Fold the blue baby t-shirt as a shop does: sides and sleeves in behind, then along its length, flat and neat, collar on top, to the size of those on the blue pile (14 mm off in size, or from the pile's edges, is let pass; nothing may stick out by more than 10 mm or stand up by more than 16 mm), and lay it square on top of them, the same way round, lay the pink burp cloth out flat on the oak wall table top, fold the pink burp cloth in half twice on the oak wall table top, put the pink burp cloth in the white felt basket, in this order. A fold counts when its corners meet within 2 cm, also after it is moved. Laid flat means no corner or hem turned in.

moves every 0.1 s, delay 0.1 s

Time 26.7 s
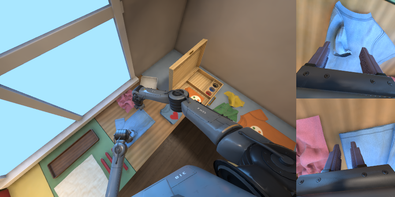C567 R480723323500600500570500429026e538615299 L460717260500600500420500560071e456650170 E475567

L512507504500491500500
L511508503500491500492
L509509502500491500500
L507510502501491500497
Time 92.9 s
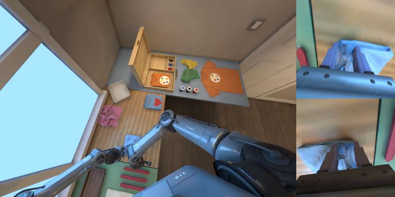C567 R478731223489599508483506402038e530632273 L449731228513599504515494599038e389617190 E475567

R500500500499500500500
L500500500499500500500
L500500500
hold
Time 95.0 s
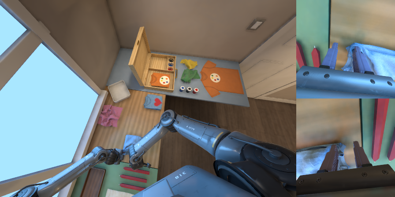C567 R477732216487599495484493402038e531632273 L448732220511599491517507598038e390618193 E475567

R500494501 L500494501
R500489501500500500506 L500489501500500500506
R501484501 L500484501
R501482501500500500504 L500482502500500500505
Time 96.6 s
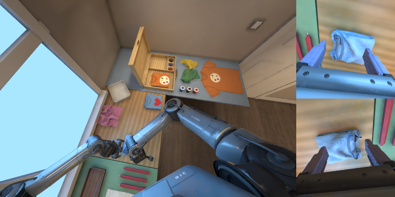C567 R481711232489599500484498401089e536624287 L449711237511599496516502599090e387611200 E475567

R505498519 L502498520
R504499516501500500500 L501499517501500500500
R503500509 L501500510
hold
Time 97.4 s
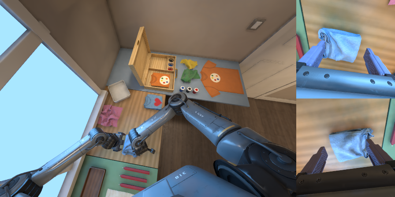C567 R484710241489599501484500401094e541621292 L450710247511599498516500599094e389612206 E475567

R502501505500500500493 L509503488500500501482e502502501
R504502508 L513505485
R504502509500500500488 L514506485500500501468
R505503511 L516509482
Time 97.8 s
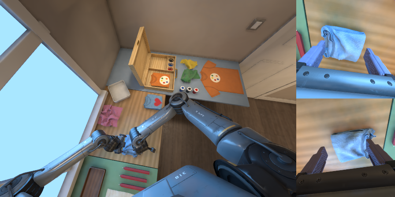C567 R485711244489599502484500401090e543620294 L454712242509600498516500599094e390614205 E475567

R506503512500500500494 L516512482501500501460
R506504513 L514514483501500502460
R505504513500500500494 L512515485500500502460
R506504513 L510517489500500502460
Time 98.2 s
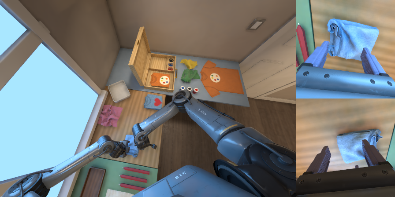C567 R487712249490599501484500401071e547619297 L461717234507600499516500599064e394619204 E475567

R506503513500500500495 L507518491500500501471
R506503513 L504519494
R505503513500500500496 L502519497
R504503511 L501519499
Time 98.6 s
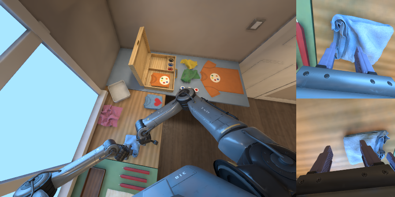C567 R490714255490599501484500401062e552618299 L464726231506600499516500599031e397623203 E475567

R504503510 L501519499500500501500
R504502508 L500517500
R504502506 L501513500
R502501503 L499507499
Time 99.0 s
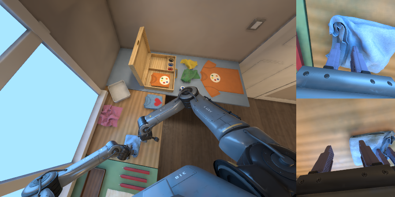C567 R491715259490599501484500401062e554617300 L464733231505600499516500599028e399626203 E475567

R500500501500500500497
Re497498501 L499500500
R500500500 Le499498503
hold
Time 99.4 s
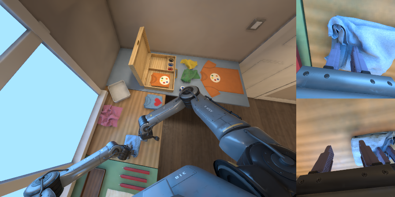C567 R491715260490599501484500401059e554617301 L464735230505600499516500599028e400626203 E475567

hold
hold
hold
L501502501
L501503501
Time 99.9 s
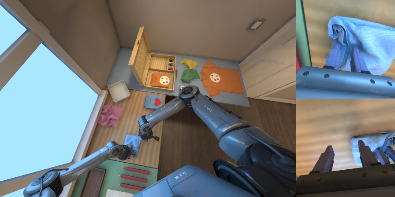C567 R492715260490599501484500401059e554616301 L464735230505600499516500599028e400626204 E475567

L500503500
L500502500
hold
hold
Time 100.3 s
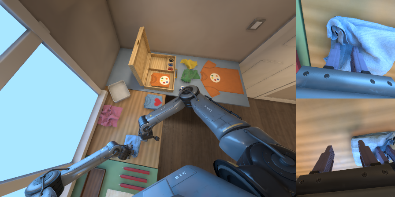C567 R492715260490599501484500401059e554616301 L464736231505600499516500599028e400626204 E475567

L500500500500500500492
hold
hold
hold
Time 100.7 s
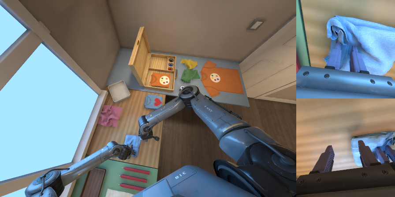C567 R492715260490599501484500401059e554616301 L464736231505600499516500599020e400626204 E475567

hold
hold
L500501500500500500493
hold
L500500500
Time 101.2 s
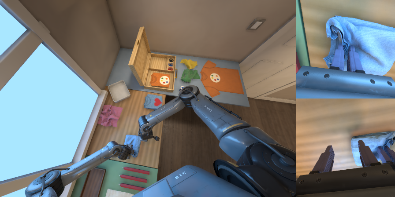C567 R492715260490599501484500401059e554616301 L464736231505600499516500599013e400626204 E475567

hold
L500500500500500500493
L500500500500500500493
hold
hold
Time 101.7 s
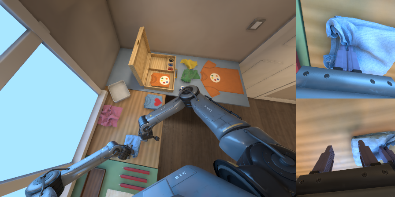C567 R492715260490599501484500401059e554616301 L464736231505600499516500599005e400626204 E475567

hold
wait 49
L500499499504500499500
L500497498507500499500
L499495496509500499500
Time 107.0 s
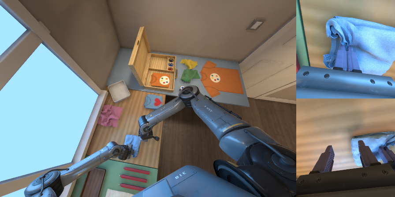C567 R492715260490599501484500401059e554616301 L464736231505600501516498599005e399626203 E475567

L500494498512500498500
L500495497514500498500
L500496496515499498500
L500497495515499498500
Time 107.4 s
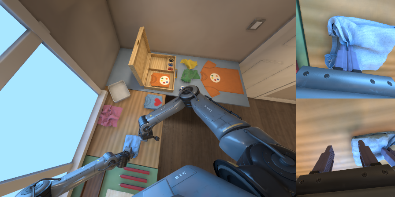C567 R492715260490599501484500401059e554616301 L464733229508598521515478596004e393622194 E475567

L499498496516500498500
L499500496516500497500e502507478
L499501496516500497500e506511472
L499502495515500498500e508512473
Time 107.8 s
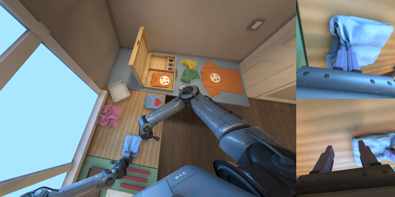C567 R492715260490599501484500401059e554616301 L464733228510591540514459590004e393623188 E475567

L499502497513500498500e509511476
L499503498511499498500
L499502498509499499500e508508486
L500501499505500499500
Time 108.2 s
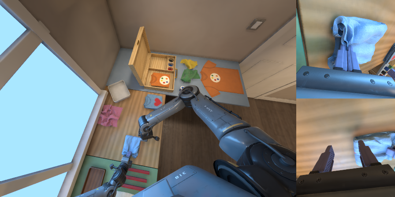C567 R492715260490599501484500401059e554616301 L463733226513581557512442581004e397627178 E475567

hold
hold
hold
hold
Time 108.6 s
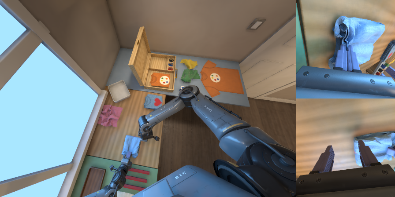C567 R492715260490599501484500401059e554616301 L463733226513579560511439578004e398628176 E475567

hold
hold
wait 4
L501497500
L501495501
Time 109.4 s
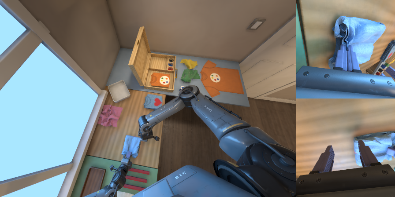C567 R492715260490599501484500401059e554616301 L463733226513579560511439578004e398628176 E475567

L500493503
L500492504
L501491505
L502491506
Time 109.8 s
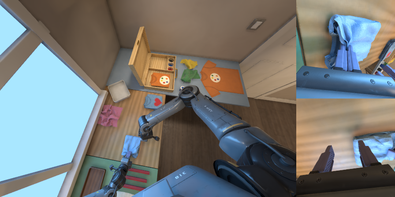C567 R492715260490599501484500401059e554616301 L464730227513579560511439578004e396627176 E475567

L502492508
L501492509
L501493511
L502494512
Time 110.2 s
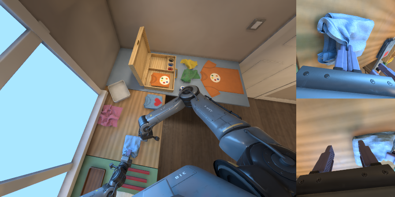C567 R492715260490599501484500401059e554616301 L464726231513579560511439578004e395626177 E475567

L503496510
L502498507
L500502504
L500505501
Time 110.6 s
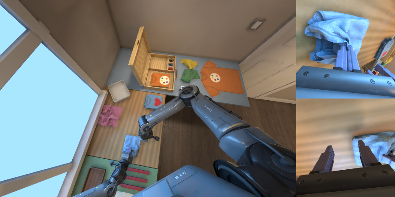C567 R492715260490599501484500401059e554616301 L465725235513579560511439578004e395626179 E475567

L500508498
L500510496
L499510496
L499509497
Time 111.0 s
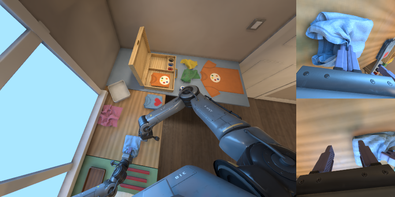C567 R492715260490599501484500401059e554616301 L465729233513579560511439578004e397627179 E475567

L500505498
L500502499
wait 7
L500500499
L500500498
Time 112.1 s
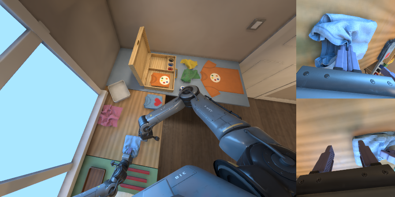C567 R492715260490599501484500401059e554616301 L465731233513579560511439578004e397628178 E475567

L499500496
L499500494
L499500493
L499500494
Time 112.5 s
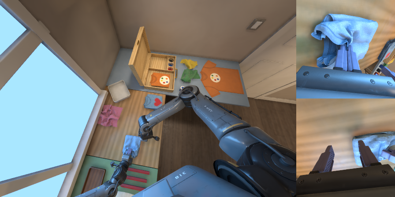C567 R492715260490599501484500401059e554616301 L464731231513579560511439578004e397628178 E475567

L498500496500500500526
L499500496498500501500
L499500496495500501500
L499501496493500501500
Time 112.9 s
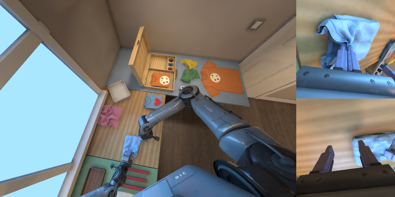C567 R492715260490599501484500401059e554616301 L464731228513580558512441580012e396627177 E475567

L499502496492500502500e495494507
L500502495491500502500
L500501495491501501500
L499501495493501501500
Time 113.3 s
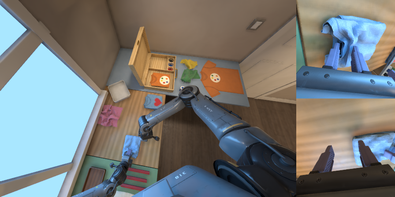C567 R492715260490599501484500401059e554616301 L464732227511587548513451586030e394625179 E475567

L498501496494500501500
hold
hold
L500500499
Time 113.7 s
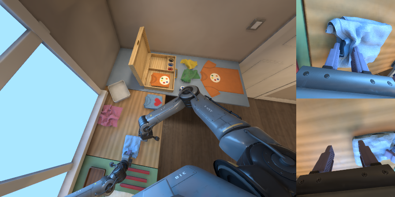C567 R492715260490599501484500401059e554616301 L463732225510590541514457589030e394624180 E475567

hold
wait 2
R500500500500500500503 L500500499
R499500498 L499499494
R498499496500500500505 L498498488
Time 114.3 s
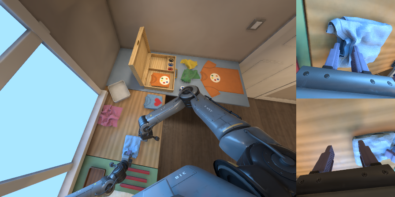C567 R491715260490599501484500401062e554617300 L463732224510590541514457589030e393624179 E475567

R498499493 L497498484
R498499492 L498497485500500500503
R497498492 L499495489498500500500
R496498491500500500506 L498494494497500500509
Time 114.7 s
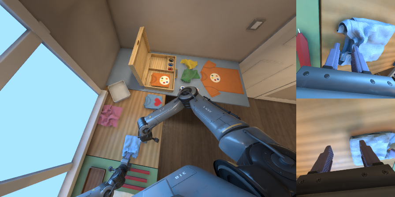C567 R490714256490599501484500401064e552617299 L462730218510591540514459590030e392622176 E475567

R496498491 L497491499495500501500
R497498491500500500503 L497488501493500501517
R496498490 L495485504492501500500
R495498489500500500504 L494482506491501500524
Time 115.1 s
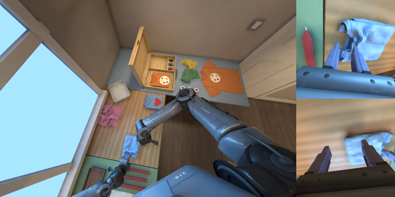C567 R489714253490599501484500401073e550618298 L461726218510594533514466593030e390619176 E475567

R496498488 L492481507491500500500e489485510
R497497489500500500503 L492482509491500500517
R496497489 L492485510491501500500
R495498489500500500504 L492487510492501500509
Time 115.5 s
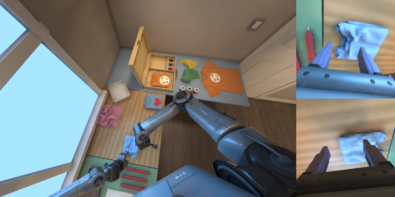C567 R487712248489599501484500401080e547620296 L458718221510597520515478597063e385613179 E475567

R496498488 L492490512493500500500
R496498488500500500503e489501495 L492492514493500500507
R496498490 L493493516494501500500
R496497491500500500503 L493493518495501500507
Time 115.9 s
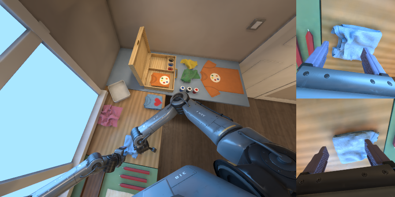C567 R485711242489599502484500401087e542621293 L454713228510599509516489598079e385611188 E475567

R497498490 L493494518495500500500
R497498490 L494495518495500500505
R497499492 L494496518496500500500
R497499493500500500504 L494497517496500501503
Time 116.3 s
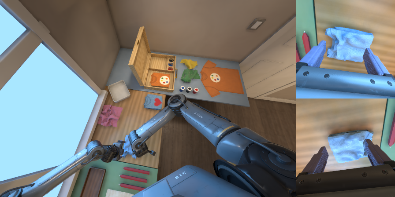C567 R484710238489599501484500401090e540622291 L451711235511599503516495599091e386611194 E475567

R498498494 L496498515496500500500
R499498495 L497498512
R499500497 L498499507499500500500
hold
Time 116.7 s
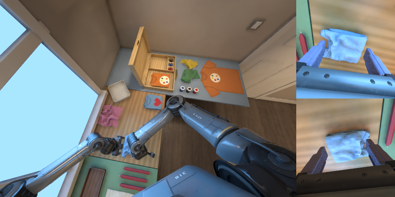C567 R483710236489599501484500401094e538623289 L449710241511599499516500599094e387611201 E475567

R500500500
hold
R500500501500500500494 L500501500500501500495
R500503503 L501503502
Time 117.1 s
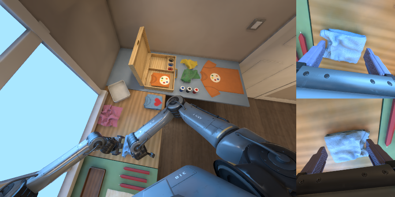C567 R483710236489599501484500401094e538623289 L449710241510599498516500599094e387611201 E475567

R500506507500500500486 L502506506500500500486
R501509510500500499500 L503509509
R501510512500500499489 L503511510500500501475
R500512512 L503512511
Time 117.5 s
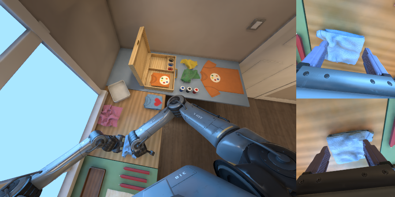C567 R483714240490600501484500401069e540623290 L450714245510600498516500599071e390613204 E475567

R500513514500500500489 L504513513500500500486
R500514515 L504514514
R500514515500500500489 L503514514501500501490
R500513514e502497503 L503513513
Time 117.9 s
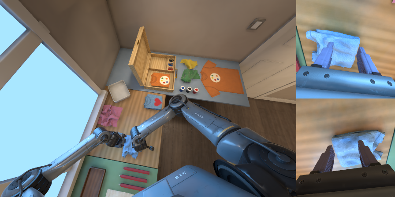C567 R483720246491600501484500401046e542623291 L452720251509600499516500599047e394617209 E475567

R500513514500500500491 L504513512500500500491
R500512514 L503512512
R501511511500500499495 L503511512500500500494
R500509509 L503509509
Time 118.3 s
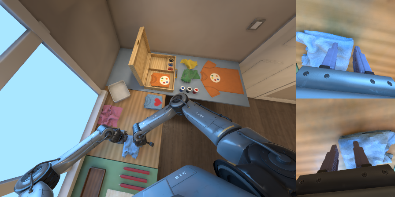C567 R483725252491600502484500401032e543623292 L453725256509600498516500599032e398620213 E475567

R500507508 L502507507500500501500
L501504504
hold
hold
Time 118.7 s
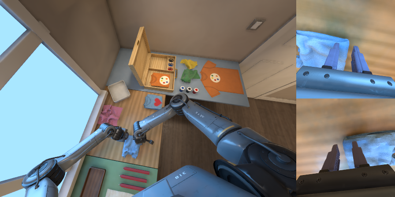C567 R483727254492600501484500401032e543623292 L454727258508600498516500599032e400621215 E475567

L500500499
hold
R500502500 L500501500
R500504501 L500504500
R500507501 L501506500
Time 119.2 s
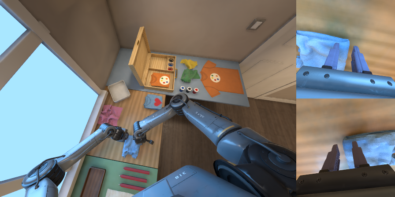C567 R483728254492600502484500401032e543623292 L454728258508600498516500599032e401621215 E475567

R500508501 L501508501
R499509500 L500509501
R499510501 L500510501
R500510501 L500510501
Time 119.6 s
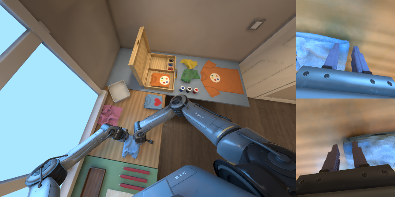C567 R483731255492600502484500401032e543624291 L454731258509600498516500599032e402622215 E475567

R500510501 L501509501
R500509500 L501508500
R499507500 L501507500
R499504501 L501505500
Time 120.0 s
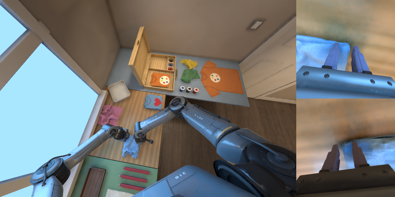C567 R483735255492600501484500401032e543626289 L454735258508600498516500599032e404624216 E475567

R500502501
L500501500
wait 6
R501501500
R500502500500500500495 L500501500501500500495
